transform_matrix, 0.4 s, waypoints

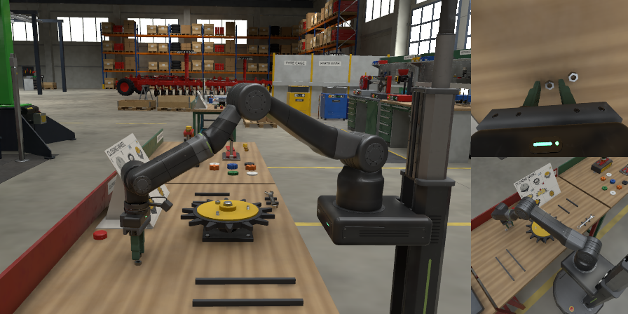R 744 192 14, 1 0 -100, 8 100 0, 36. Base. Camera 491 1293 510, -2 -98 -19, -100 2 1
matrix: -0.997 0.076 0.009 0.744 0.076 0.997 -0.004 0.192 -0.009 -0.003 -1.000 0.014; gripper: 0.036
base: 0.000 0.000 0.000

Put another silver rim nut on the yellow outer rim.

matrix: -0.997 0.076 0.009 0.743 0.076 0.997 -0.004 0.191 -0.009 -0.003 -1.000 0.015; gripper: 0.000
